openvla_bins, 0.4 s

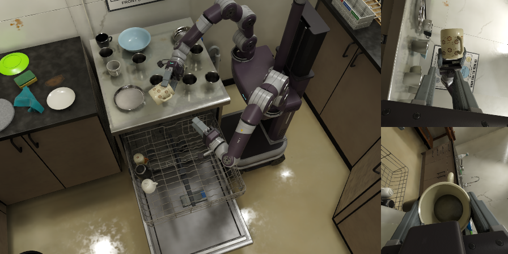R -105 -173 1546, -29 90 -32, -21 -39 -90, 78. L 23 -20 1508, -66 -68 31, 3 -44 -90, 30. Base. Camera 2241, 0 -53 -85

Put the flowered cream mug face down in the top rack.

145 160 123 134 76 100 184 128 128 128 128 128 128 81 128 128 128
